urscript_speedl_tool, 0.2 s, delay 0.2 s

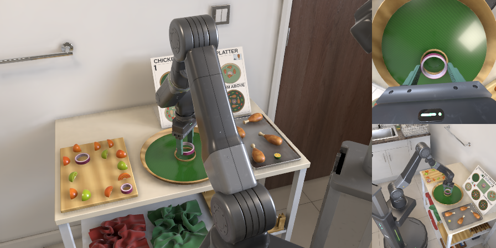R -13 818 1072, 0 100 0, -49 0 -87, 68. Base. Camera 866, -1 56 83, 100 1 0

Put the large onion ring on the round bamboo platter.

speedl(in_tool([-0.003, 0.007, 0.046, 0.00, 0.00, 0.00]), a=5)
rq_move(102)
set_base([0.000, 0.000, 0.00])
